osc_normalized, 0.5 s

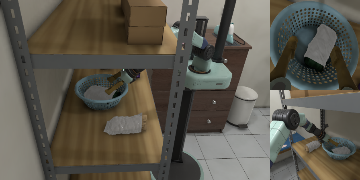R 209 -469 108, -16 -73 -66, -99 11 12, 76. Camera 1145 -446 673, -84 8 -53, 7 100 4

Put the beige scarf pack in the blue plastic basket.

[0.653, 0.361, 0.119, -0.046, -0.092, 0.191, -1.00]
